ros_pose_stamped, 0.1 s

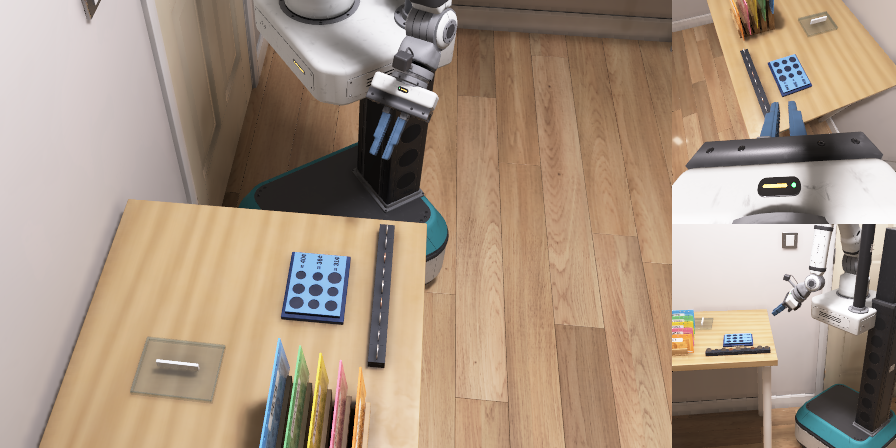R 172 411 187, 64 37 -67, 57 -82 9, 12. Base. Camera 699 1153 1123, -32 -54 -78, -86 51 0
pose: {position: {x: 0.1715, y: 0.4111, z: 0.1871}, orientation: {x: -0.866, y: -0.292, z: -0.398, w: 0.081}}
gripper: {position: 0.0121}
base: {forward: 0.0000, left: 0.0000, turn_left: 0.000}

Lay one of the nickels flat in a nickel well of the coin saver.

pose: {position: {x: 0.1657, y: 0.4222, z: 0.1331}, orientation: {x: -0.848, y: -0.355, z: -0.377, w: 0.114}}
